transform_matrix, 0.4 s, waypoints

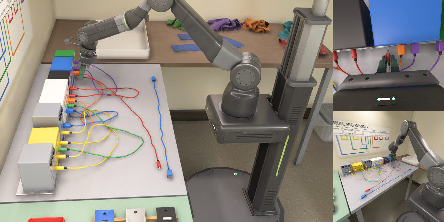R 724 -254 848, 26 0 -96, -1 -100 0, 12. Base. Camera 564 1259 1689, -13 -82 -56, -99 11 6
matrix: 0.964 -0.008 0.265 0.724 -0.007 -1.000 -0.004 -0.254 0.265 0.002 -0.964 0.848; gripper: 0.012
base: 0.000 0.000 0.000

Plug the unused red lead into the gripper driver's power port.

matrix: 0.964 -0.009 0.264 0.728 -0.008 -1.000 -0.004 -0.254 0.264 0.002 -0.964 0.849; gripper: 0.000
